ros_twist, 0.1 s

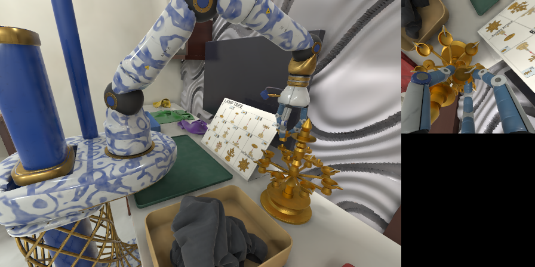R 527 -238 1040, 0 1 -100, 93 37 0, 29, tips 0 -36 147, 14 8 148, -13 8 148. Base. Camera -2 -592 1255, 45 80 -39, 88 -48 4

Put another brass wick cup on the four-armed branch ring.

twist: {linear: {x: -0.016, y: -0.015, z: -0.018}, angular: {x: 0.03, y: -0.08, z: 0.08}}
gripper: {position: 0.014}
thumb: {thumb_x: 0.000, thumb_y: 0.000, thumb_z: 0.000}
index: {index_x: 0.000, index_y: 0.000, index_z: 0.000}
middle: {middle_x: 0.000, middle_y: 0.000, middle_z: 0.000}
cmd_vel: {linear: {x: 0.000, y: 0.000}, angular: {z: 0.00}}
